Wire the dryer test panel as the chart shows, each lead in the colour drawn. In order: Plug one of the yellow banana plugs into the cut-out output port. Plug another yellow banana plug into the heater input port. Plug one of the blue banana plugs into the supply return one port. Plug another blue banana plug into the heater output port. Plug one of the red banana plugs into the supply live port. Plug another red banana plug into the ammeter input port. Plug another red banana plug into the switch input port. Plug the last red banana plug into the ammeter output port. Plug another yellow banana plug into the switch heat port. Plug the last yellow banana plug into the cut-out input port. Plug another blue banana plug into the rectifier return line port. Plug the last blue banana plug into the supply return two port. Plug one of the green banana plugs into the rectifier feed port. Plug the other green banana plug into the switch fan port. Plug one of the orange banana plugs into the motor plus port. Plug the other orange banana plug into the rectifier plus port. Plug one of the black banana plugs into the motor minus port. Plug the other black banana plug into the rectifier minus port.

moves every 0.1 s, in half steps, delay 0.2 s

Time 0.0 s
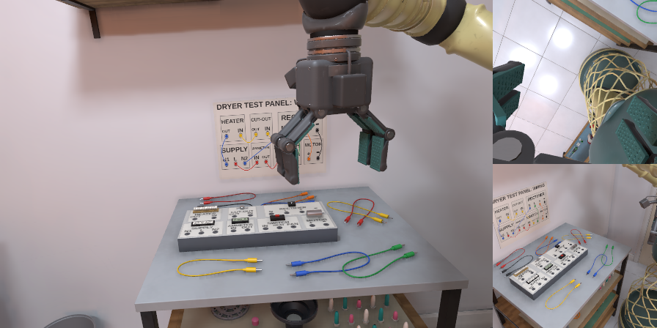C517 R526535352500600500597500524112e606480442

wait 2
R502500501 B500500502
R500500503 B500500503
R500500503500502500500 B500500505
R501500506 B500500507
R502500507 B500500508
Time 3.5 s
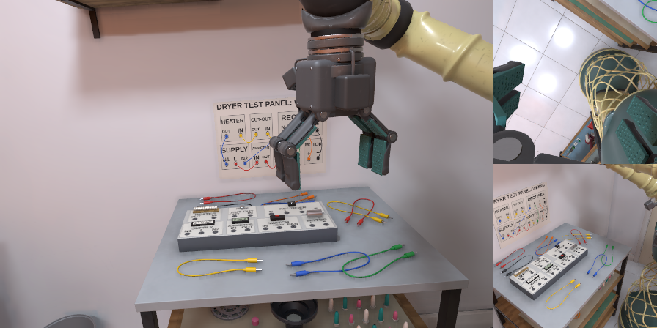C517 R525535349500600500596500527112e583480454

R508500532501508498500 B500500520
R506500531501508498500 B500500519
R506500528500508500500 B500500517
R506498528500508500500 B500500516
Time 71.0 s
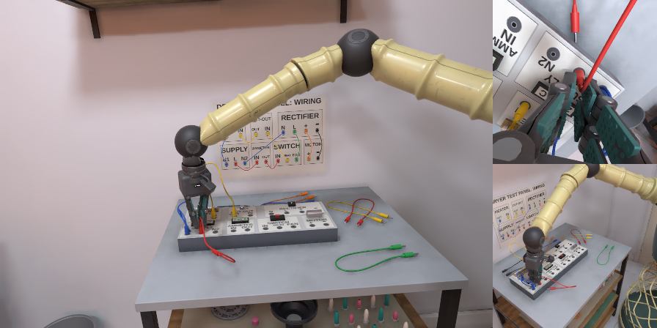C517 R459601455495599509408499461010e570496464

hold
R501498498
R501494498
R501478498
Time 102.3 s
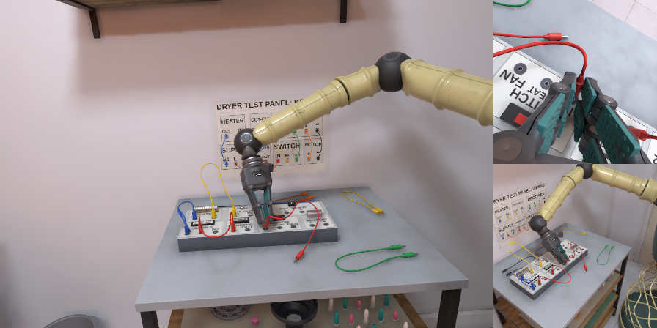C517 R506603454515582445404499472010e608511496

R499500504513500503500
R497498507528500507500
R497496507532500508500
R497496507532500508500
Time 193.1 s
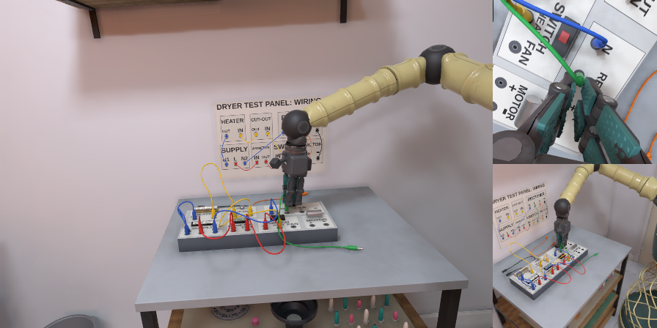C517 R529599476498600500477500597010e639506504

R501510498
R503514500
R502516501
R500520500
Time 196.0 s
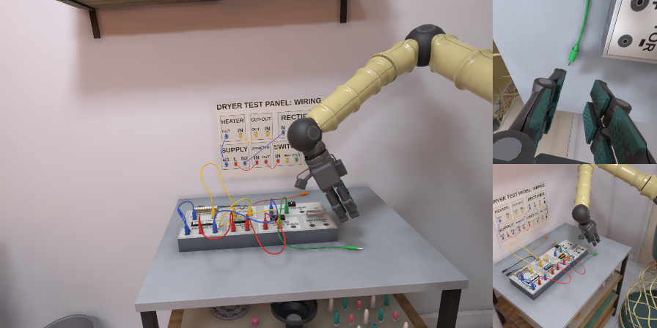C517 R561599440548587489522500598033e627497498

hold
R501500498
hold
R500502500500500500493
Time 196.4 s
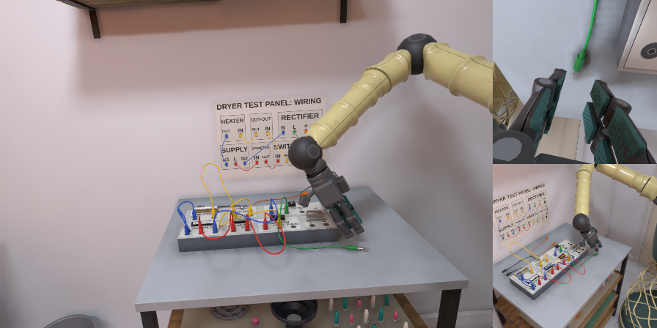C517 R563604438550586487524500597033e626499499

R498514499
R501526496500502497490
R501534496499502494500
R498538496e482524503
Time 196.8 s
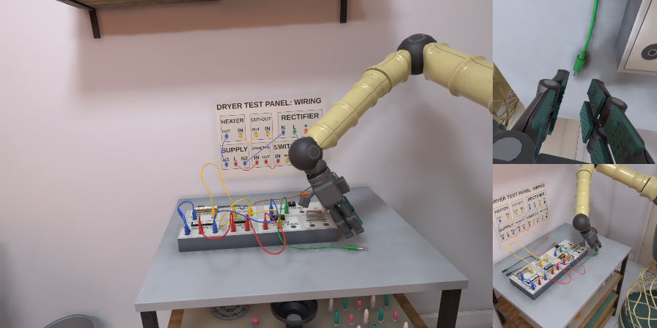C517 R563606438550585487524500597023e625500499

R500532497
R501524498
R500518500500500500500
R500516500
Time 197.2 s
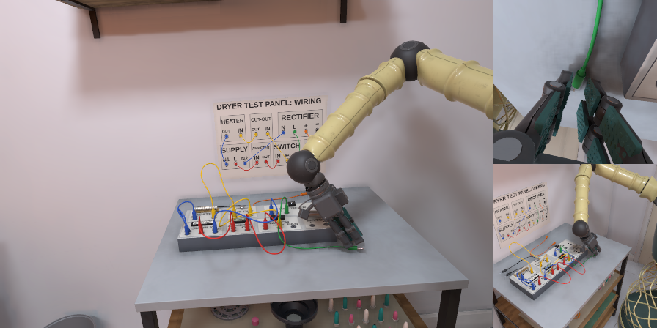C517 R563614438552584486525500597018e621504499

R500510500
R500508500500500500491
R500508500500500500491
R500508500500500500491
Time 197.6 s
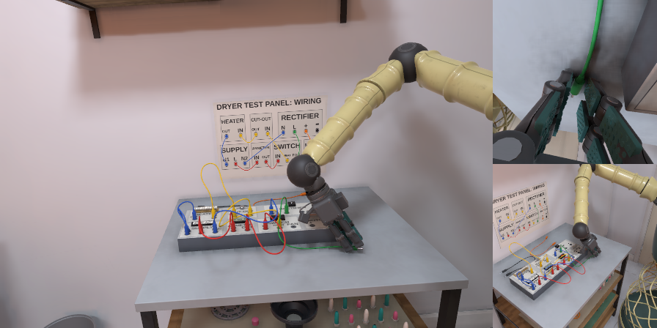C517 R563615438552584486525500597018e620505499

R501508498500500500495
R501508498500500500495
R501508498500500500495
R501506498
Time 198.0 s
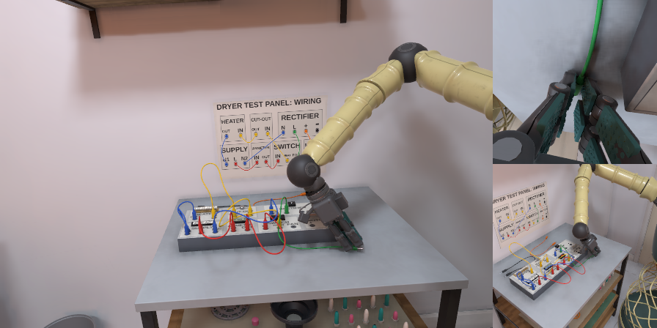C517 R563615438552584487525500597010e620505499

R501494498
R503476500e512494502
R502456501
R502448501
R500452497
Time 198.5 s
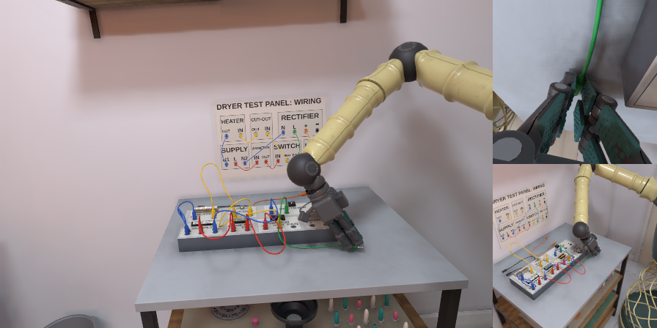C517 R563612438552584487525500597010e623503499

R500464497498500499500e513486497
R500482500
R500496500
hold
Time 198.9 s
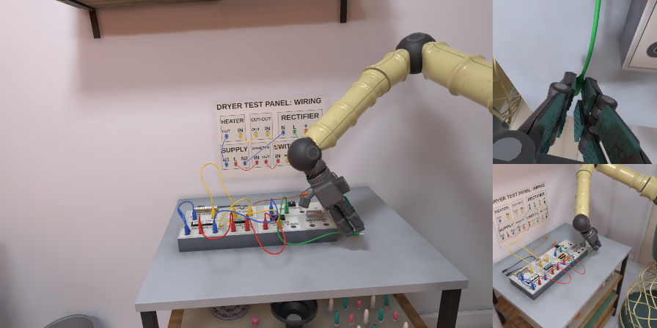C517 R563603438552584486525500597010e626499498

hold
R494480501502496507500
R489456504505490517500
R482428506506482528500e548458495
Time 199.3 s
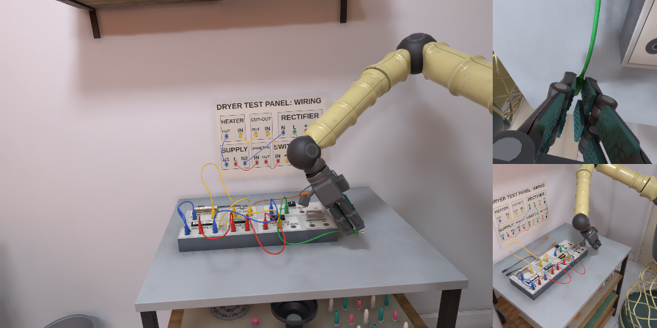C517 R563603438552584486525500597010e626497498

R475414508507476536500e564458498
R467420515504474542500e571466498
R461436520502472542500e570482503
R458454523500472541500e565502509
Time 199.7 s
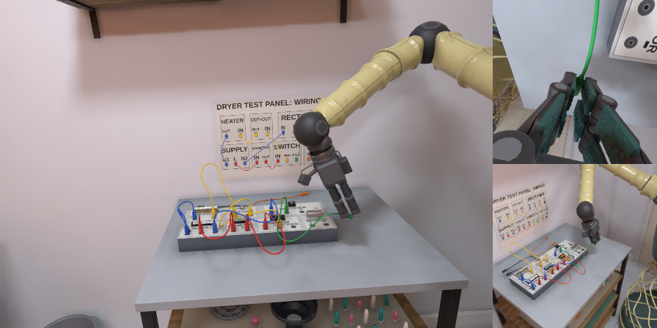C517 R558587439533594497510500600010e639489497

R458468523500474541500e561514514
R465482518499482533500
R474492513497486523500
R482498509497490516500
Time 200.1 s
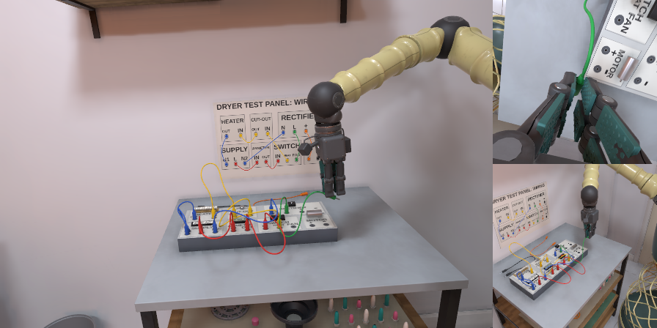C517 R549578444503600500490500600010e651490499

R485500509497492516500
R476502514497486523500
R465504521494480529500
R457512527491476536500e549564522
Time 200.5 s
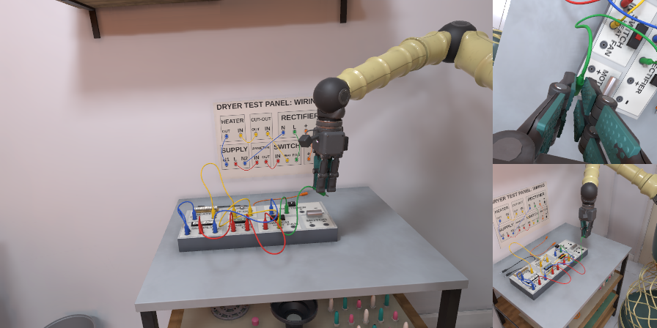C517 R545577447490599498482500598010e657494501

R453524529486474543500
R457550527483474543500
R464572522483474540500
R470578514488480531500e527586517
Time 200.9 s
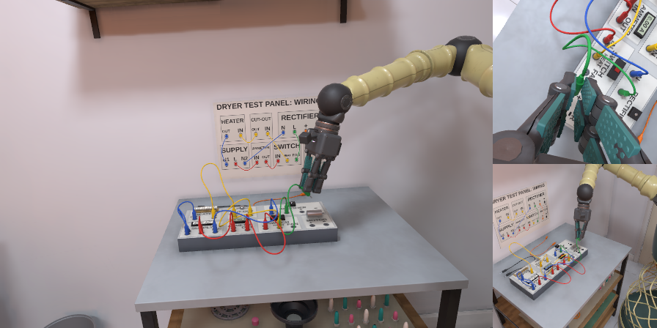C517 R536581452465593486464500593010e666509506

R478572508491488521500e513570513
R484554500494494511500
R488536496
R494518495
